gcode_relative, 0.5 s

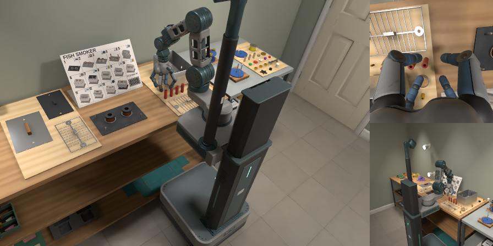R 452 67 111, -11 2 -99, 76 64 -8, 66, tips 0 -42 157, 43 0 158, 0 43 158, -43 0 157. Base. Camera -636 827 1063, 55 -48 -68, -59 -80 9

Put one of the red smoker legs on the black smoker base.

G91 G1 X0.6 Y-17.2 Z-12.8 A0.0 B0.4 C0.6 S66.6
